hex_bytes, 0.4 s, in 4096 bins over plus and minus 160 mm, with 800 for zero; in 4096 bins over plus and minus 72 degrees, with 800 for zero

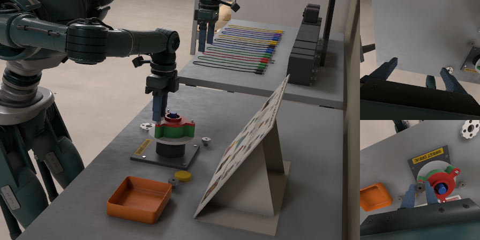R -11 583 1508, -1 100 0, 36 0 93, 25. L 125 478 1923, 0 100 0, -27 0 -96, 110. Base. Camera 1540, 3 37 93, 100 -8 0

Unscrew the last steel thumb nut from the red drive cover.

7FD8077F180B806264DF1800800800800800800000800800800
